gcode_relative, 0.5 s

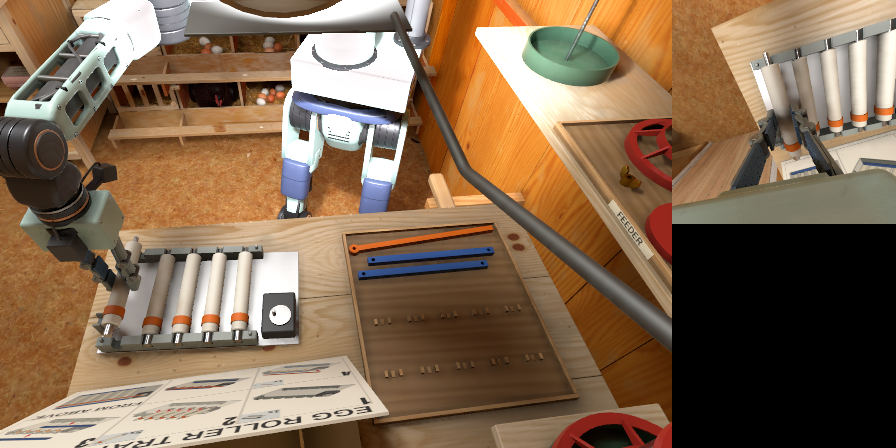R 642 -203 78, -1 0 -100, -35 94 1, 24. Base. Camera 871 215 662, -60 -15 -78, -29 96 4

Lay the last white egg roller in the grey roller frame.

G91 G1 X1.3 Y-2.5 Z-9.1 A0.0 B0.0 C0.0 S19.6
